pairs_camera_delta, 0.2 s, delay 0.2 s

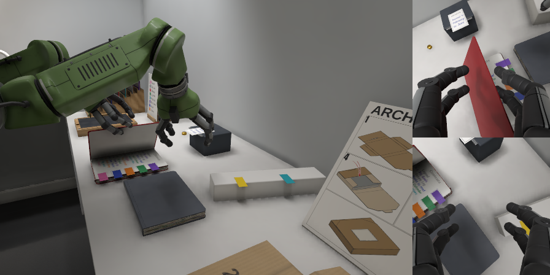R -45 -2 661, 15 65 75, 98 -2 -18, 80, tips 18 -48 147, 18 48 147, -18 47 147, -18 -47 147. L -242 -45 779, 61 62 50, 12 55 -83, 39, tips 18 28 147, 18 -27 146, -18 -28 146, -18 28 146. Base. Camera 379, 2 -94 -35

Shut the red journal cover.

R: position x=+6 y=+1 z=-6 rotation rx=+0.1 ry=-2.1 rz=-0.6 grip=+1 thumb thumb_x=+0 thumb_y=+0 thumb_z=+0 index index_x=+0 index_y=+0 index_z=+0 middle middle_x=+0 middle_y=+1 middle_z=+0 ring ring_x=+0 ring_y=+0 ring_z=+0 | L: position x=+25 y=+49 z=-24 rotation rx=+8.1 ry=+12.8 rz=+8.2 grip=+1 thumb thumb_x=+0 thumb_y=+0 thumb_z=+0 index index_x=+0 index_y=+0 index_z=+0 middle middle_x=+0 middle_y=+0 middle_z=+0 ring ring_x=+0 ring_y=+0 ring_z=+0 | base forward=+0 left=+0 turn_left=+0.0
